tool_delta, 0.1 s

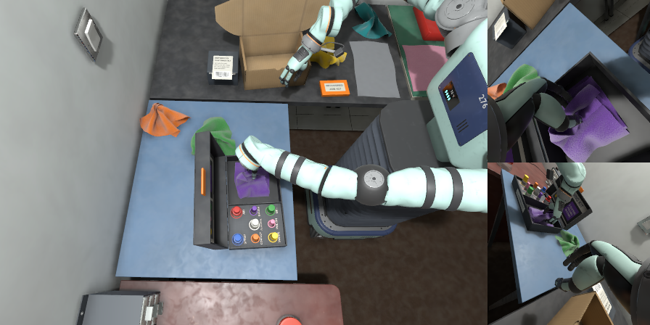R 172 708 595, -7 100 -5, -81 -8 -57, 26, tips 13 20 104, 17 59 105, 3 58 105. L 44 825 310, 8 92 -39, 18 -40 -90, 23, tips 13 -21 104, 18 -57 105, 3 -56 105. Base. Camera 870, 2 92 39, 100 -2 0

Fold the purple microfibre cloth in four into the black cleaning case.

R500500500500500500501t500500500i500500500m500500500 L501500497506500500508t500504500i500495500m501495500 B500500500
